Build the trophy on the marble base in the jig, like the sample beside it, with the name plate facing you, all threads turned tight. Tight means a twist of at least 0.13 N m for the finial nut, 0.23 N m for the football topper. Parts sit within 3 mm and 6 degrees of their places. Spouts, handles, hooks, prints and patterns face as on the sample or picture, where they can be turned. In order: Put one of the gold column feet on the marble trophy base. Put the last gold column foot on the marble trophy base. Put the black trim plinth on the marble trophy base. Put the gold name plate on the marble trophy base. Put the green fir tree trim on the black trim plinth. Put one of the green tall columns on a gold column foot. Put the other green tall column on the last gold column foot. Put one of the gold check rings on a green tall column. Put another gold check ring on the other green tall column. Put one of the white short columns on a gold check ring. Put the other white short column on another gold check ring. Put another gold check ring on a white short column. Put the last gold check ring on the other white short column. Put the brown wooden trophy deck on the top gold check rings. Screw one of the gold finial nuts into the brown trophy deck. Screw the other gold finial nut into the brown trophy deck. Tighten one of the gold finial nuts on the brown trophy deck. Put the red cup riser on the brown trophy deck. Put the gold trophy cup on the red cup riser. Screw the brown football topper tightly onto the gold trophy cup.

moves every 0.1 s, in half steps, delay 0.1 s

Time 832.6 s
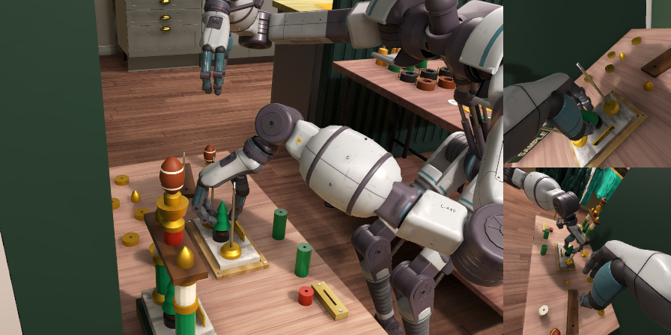C529 R484608549500600500481500402047t521524653i534591655m509592655e510601675 L493659478502600500599498516024t521467653i534424655m509421654e612631421

L500500500t500497500i500502500m500501500
Lt500501500i500499500m500499500
hold
Lt500501500i500499500m500499500
Li500499500m500499500
Lt500503500i500497500m500497500
L500498500t500507500i500491500m500492500
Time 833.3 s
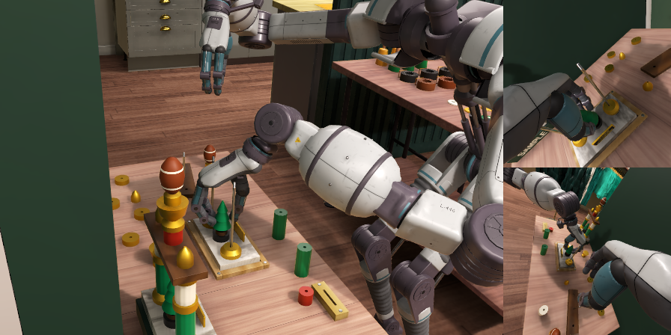C529 R484608549500600500481500402047t521524653i534591655m509592655e510601675 L493659478503600501599497516028t521469653i534422655m509419654e612631421

Lt501508500i500487500m500490500
L498494499t501505500i500490500
L498478499t500501500
L500458500t500499500
L500434500
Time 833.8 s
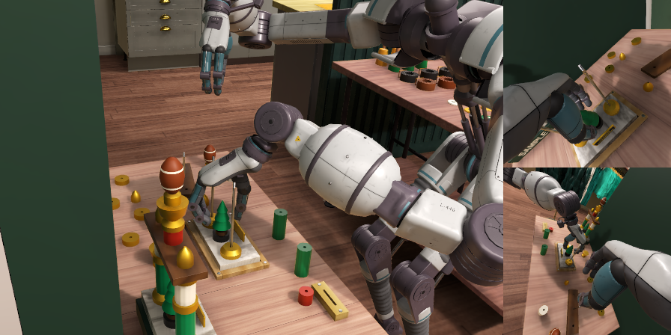C529 R484608549500600500481500402047t521524653i534591655m509592655e510601675 L493657478503600501599497516047t521477653i534409655m509409654e612630421

L503422502500502500500t500499500
L512422504500506500500e489462488
L529442508500512500500
L550470516500520500500
L570498522500528500500
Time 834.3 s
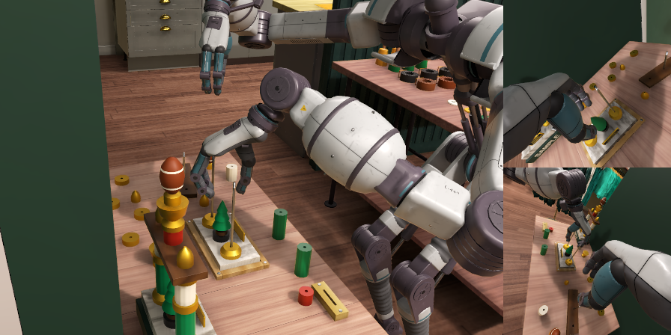C529 R484608549500600500481500402047t521524653i534591655m509592655e510601675 L495640479502600500599498512046t521475653i534409655m509409654e609623419

L582516526502534501500
L587524526502536501500
L588528528502536501500e580498473
L585528528502536501500
L575530526502532501500
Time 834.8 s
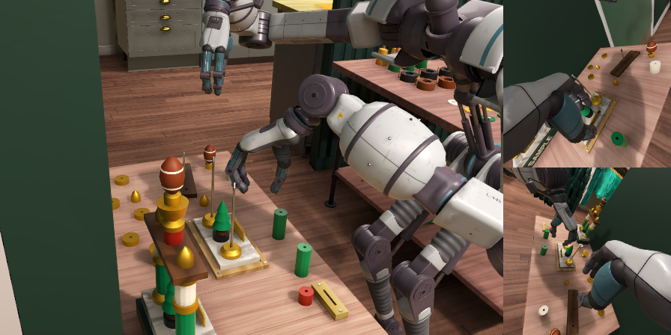C529 R484608549500600500481500402047t521524653i534591655m509592655e510601675 L515643485501600499599499483046t521475653i534409655m509409654e626623412

L559534520503524500500
L536538511503516500500
L517536504
L504522501
hold
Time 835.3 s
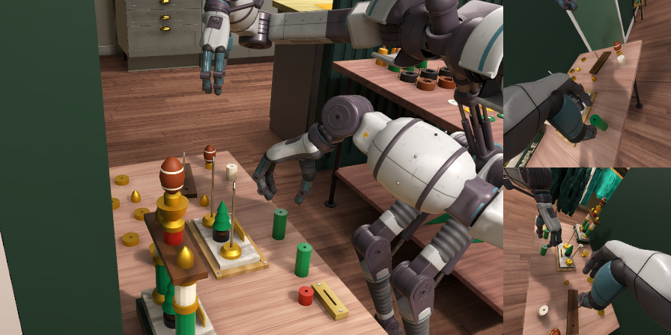C529 R484608549500600500481500402047t521524653i534591655m509592655e510601675 L528651490500600500594500465046t521475653i534409655m509409654e639624410

hold
hold
hold
L497516500
L497532500
L499542502
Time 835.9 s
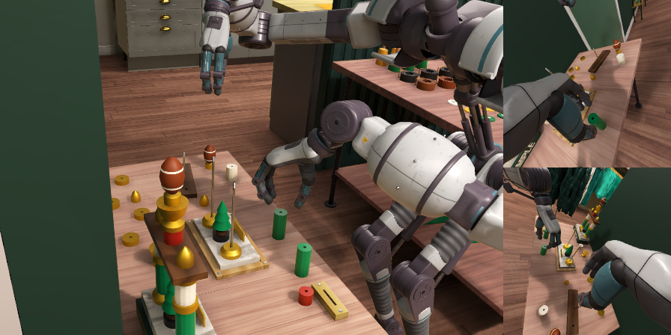C529 R484608549500600500481500402047t521524653i534591655m509592655e510601675 L528654490500600500594500465046t521475653i534409655m509409654e640625410

L500542500
L500534500
L500526500
L500514500
hold
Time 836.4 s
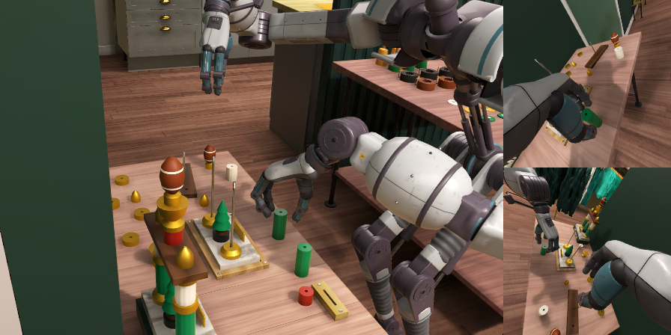C529 R484608549500600500481500402047t521524653i534591655m509592655e510601675 L528663490500600500594500465046t521475653i534409655m509409654e642629412

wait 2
Lt500497500i500505500m500503500
Lt500495500i500506500m500504500
Li500506500m500504500
Lt500496500i500506499m500504500
Lt500497500i500506500m500504500
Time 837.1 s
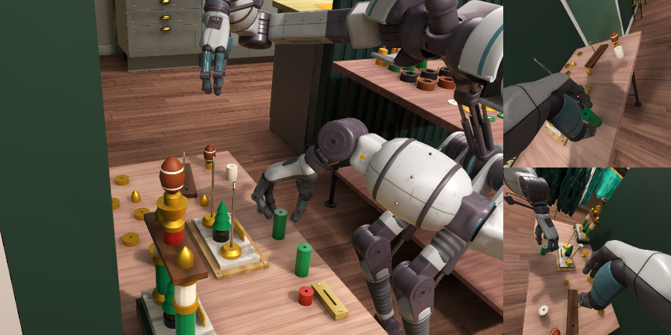C529 R484608549500600500481500402047t521524653i534591655m509592655e510601675 L528663490500600500594500465037t522471653i534415655m509413654e642629412

Lt500497500i500505500m500504500
Lt500496500i500504500m500504500
Lt500496500i500506500m500504500
Lt500496500m500504500
Lt500501500i499501500m500504500
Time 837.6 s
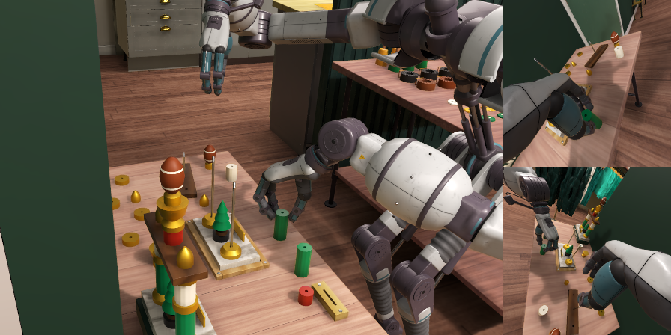C529 R484608549500600500481500402047t521524653i534591655m509592655e510601675 L528663490500600500594500465025t522467653i534423655m509419654e642629412

Lm500505500
Lt500495499i499504499m500501500
Lt501489498i499506499m500501499
Lt500491498i500505499m500500499
L500490500t501491498m500502499
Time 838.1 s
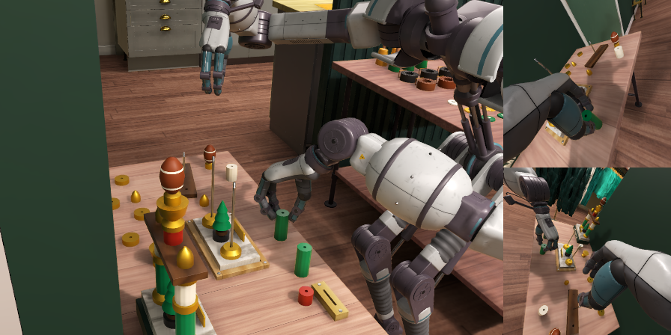C529 R484608549500600500481500402047t521524653i534591655m509592655e510601675 L528663490500600500594500465024t521466653i534424655m509421654e642629412

L500468500500498500500i499505498
L499440494500496500500e485472490
L498418489500494500500t502491498i499506498e480462486
L495402482500492500500m500503498e478458487
L492396480500490500500e474458489
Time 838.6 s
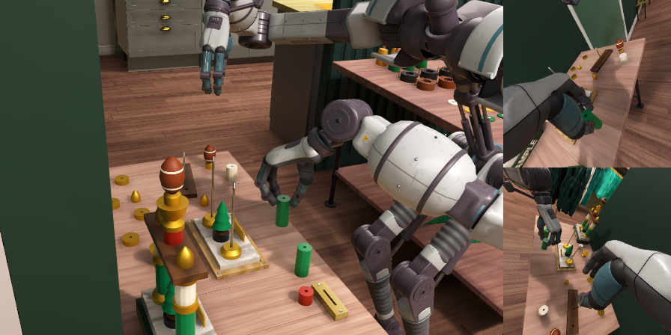C529 R484608549500600500481500402047t521524653i534591655m509592655e510601675 L527650488500600500595500468023t521465653i534424655m509420654e640624410

L484398474500490500500
L470406469500490500500t502490498m500504499
L455416463500490497500i499507498
L441424459498490499500
L431430456500490500500
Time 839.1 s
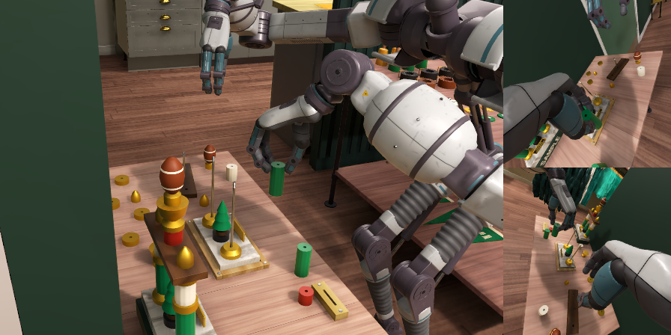C529 R484608549500600500481500402047t521524653i534591655m509592655e510601675 L520625480500600500597500477023t521465653i534424655m509421654e631615408

L427434454500490500500t502489497i498507498
L423436453500490500500e438466508
L424436454499490502500
L432446457497492500500
L445464467499492502500
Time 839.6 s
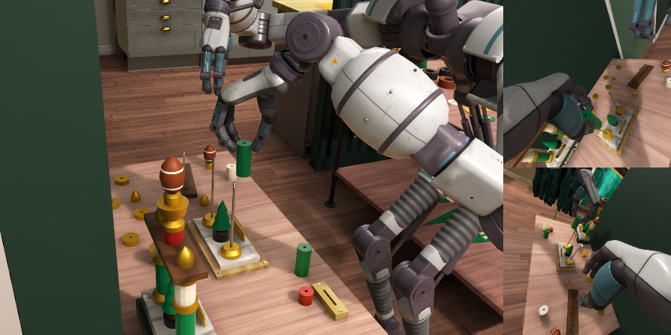C529 R484608549500600500481500402047t521524653i534591655m509592655e510601675 L502609469501600501599500485023t522465653i534424655m509421654e615607410

L463490476499492502500
L479512488
L492520494499496502500
hold
hold
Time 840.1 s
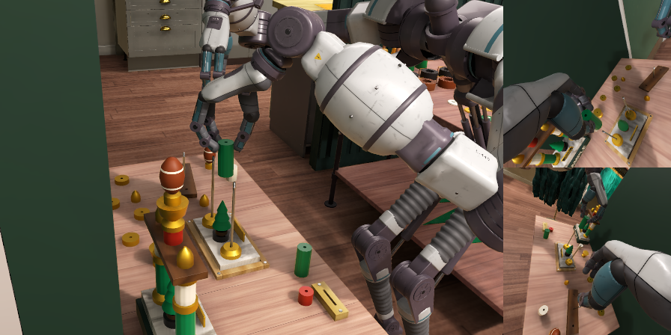C529 R484608549500600500481500402047t521524653i534591655m509592655e510601675 L495608465500600500600500490023t522465653i534424655m509421654e610605412

hold
hold
hold
L516508499502500501500
L528516498505500503500
L528520498
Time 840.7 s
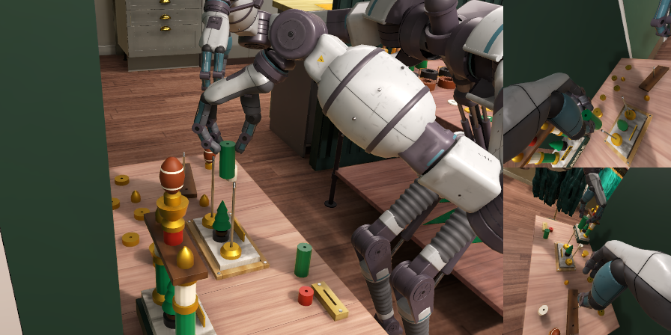C529 R484608549500600500481500402047t521524653i534591655m509592655e510601675 L496609465499600501600501490023t522465653i534424655m509421654e611606411

L518516498503500502500
L506516499
L500518500
hold
L500504500
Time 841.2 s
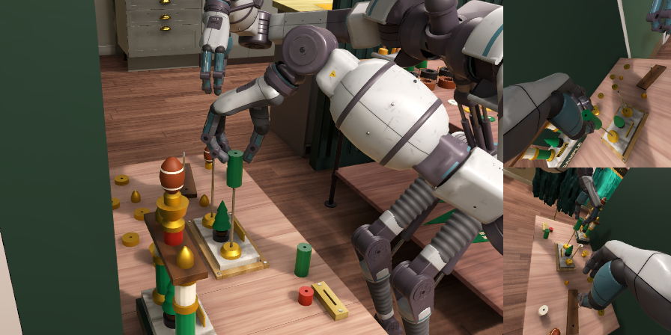C529 R484608549500600500481500402047t521524653i534591655m509592655e510601675 L499614464498600503600502490023t522465653i534424655m509421654e617609410

hold
hold
L500518500
L500540500
L502558501
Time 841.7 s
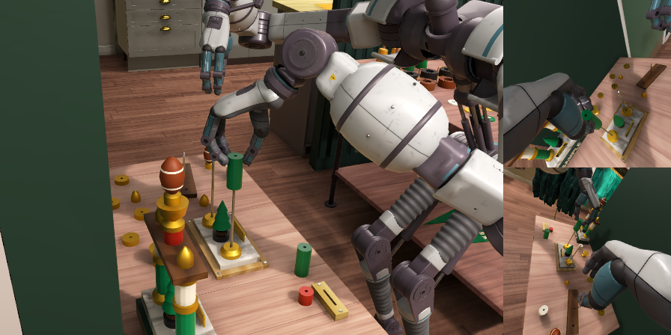C529 R484608549500600500481500402047t521524653i534591655m509592655e510601675 L500616464498600503600502490023t522465653i534424655m509421654e618610410

L500564500
L501566498e522522500
L501568498e522520500
L502566501
L502566501
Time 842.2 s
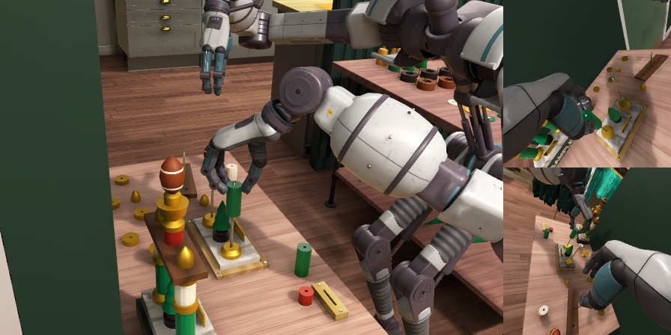C529 R484608549500600500481500402047t521524653i534591655m509592655e510601675 L500633464498600503600502490023t522465653i534424655m509421654e623616410

L502566501
L500566500
L500558500
L502548501
L502534501
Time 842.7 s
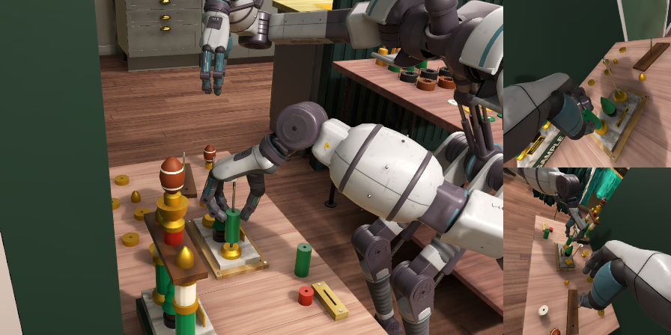C529 R484608549500600500481500402047t521524653i534591655m509592655e510601675 L500649464498600503600502490023t522465653i534424655m509421654e627623412

L500524500
L500512500
hold
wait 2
L500502500t501495499i499504499m500502499
L500500500t500499500i500500501m500501500
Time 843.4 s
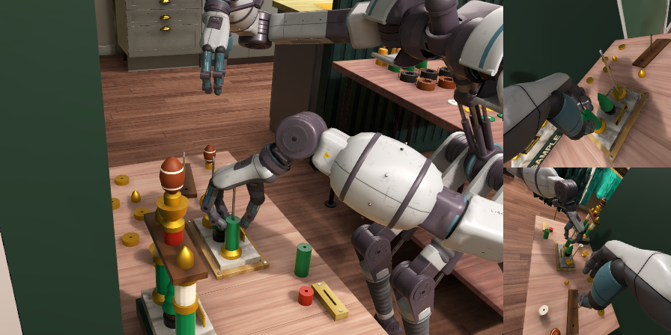C529 R484608549500600500481500402047t521524653i534591655m509592655e510601675 L500652464498600503600503490023t522466653i534424655m509421654e628625413

Lt500501500i500499500m500499500
Lm500499500
L500500500t500501500i500499499m500499500
L500494500t500501500i500499500m500498500
L500474500t500505500i500494500m500494500
L500450500t500509500i500488500m500491500
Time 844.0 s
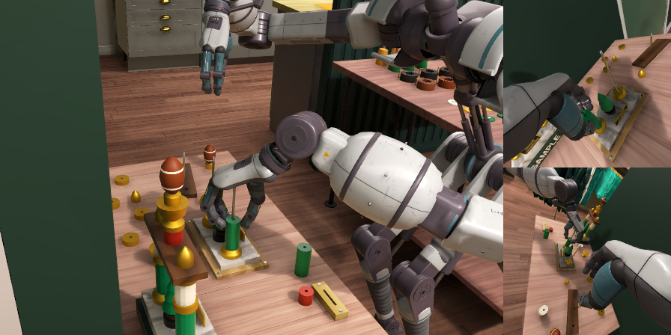C529 R484608549500600500481500402047t521524653i534591655m509592655e510601675 L500652464498600503600502490027t521468653i534422655m509418654e628625413

L500424500i500488499m500492500e482464490
L500406500t500504500
L498390499i500497500
L500390500
L506404499501502498500
